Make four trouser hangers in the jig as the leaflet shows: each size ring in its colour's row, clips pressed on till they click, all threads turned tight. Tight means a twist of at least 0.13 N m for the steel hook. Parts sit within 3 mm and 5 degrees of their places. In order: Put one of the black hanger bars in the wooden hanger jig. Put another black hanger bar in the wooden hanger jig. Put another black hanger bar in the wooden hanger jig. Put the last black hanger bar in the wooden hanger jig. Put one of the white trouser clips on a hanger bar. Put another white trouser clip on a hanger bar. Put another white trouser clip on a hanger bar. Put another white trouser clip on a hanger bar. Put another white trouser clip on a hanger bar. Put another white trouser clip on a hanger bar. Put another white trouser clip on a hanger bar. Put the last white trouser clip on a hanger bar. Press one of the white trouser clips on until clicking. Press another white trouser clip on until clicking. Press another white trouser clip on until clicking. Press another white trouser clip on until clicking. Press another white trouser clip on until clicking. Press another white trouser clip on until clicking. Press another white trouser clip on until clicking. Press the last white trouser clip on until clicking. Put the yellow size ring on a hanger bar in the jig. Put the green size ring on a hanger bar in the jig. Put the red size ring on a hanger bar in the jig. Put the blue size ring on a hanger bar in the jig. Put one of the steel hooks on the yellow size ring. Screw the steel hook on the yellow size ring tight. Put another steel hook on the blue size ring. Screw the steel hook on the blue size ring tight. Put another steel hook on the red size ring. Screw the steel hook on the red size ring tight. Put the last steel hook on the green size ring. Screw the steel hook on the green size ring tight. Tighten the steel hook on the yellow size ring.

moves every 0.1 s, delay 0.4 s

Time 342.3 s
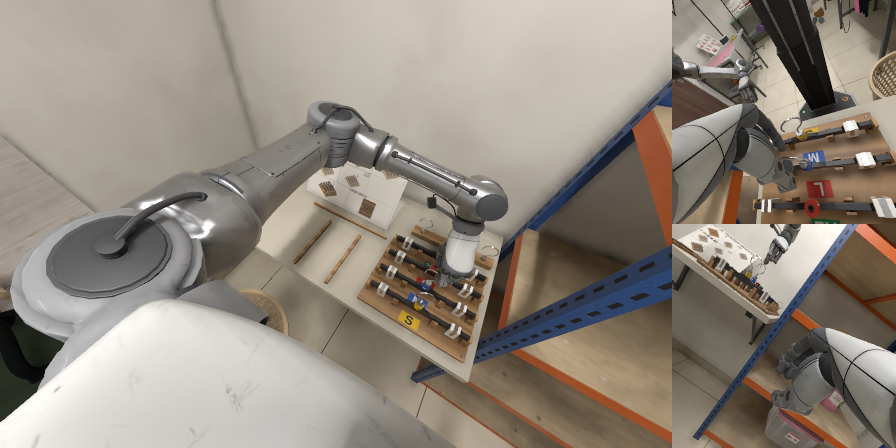C551 R576695194523587544541450577025t515530634i525571635m506572636r489572631e616606153 L570641322500599515509485598007t517465623i518433624m507453580r489457571e495561356 E533551

L498501499500446499500e467556495
L498503502501442499500
L499509501501448498500
L499518500501459498500
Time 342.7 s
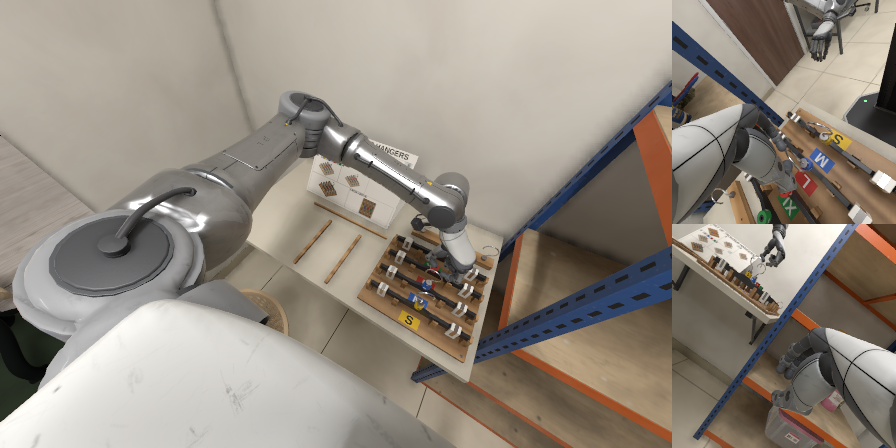C551 R576695194523587544541450577025t515530634i525571635m506572636r489572631e616606153 L570641322489599511432484571007t517465623i518433624m507453580r489457571e481560361 E533551

L499517499501482499500
L499509499501509499500
L499502498501534499500
L499499499501550500500
